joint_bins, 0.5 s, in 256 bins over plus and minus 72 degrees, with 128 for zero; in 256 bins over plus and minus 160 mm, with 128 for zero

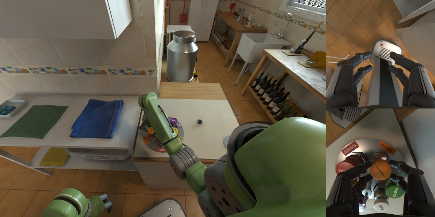R joints -5 -7 61 61 116 153 89, 508 -160 97, 0 0 -100, 85 53 0, 38, tips 18 -27 146, 18 27 147, -18 28 146, -18 -26 147. L joints -3 -62 55 120 121 147 -125, 243 188 75, 0 0 -100, 36 -93 0, 40, tips 18 28 147, 18 -28 146, -18 -28 146, -18 28 147. Torso joints 777. Base. Camera 102 -35 753, 61 -30 -74, -45 -89 0

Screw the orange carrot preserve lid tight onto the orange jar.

128 127 133 126 125 131 125 126 128 119 128 128 140 128 128 137 128 128 117 128 128 128 128 128 128 128 128 80 128 128 128 128 128 128 128 128 128 128 128 128 128 128 128 128
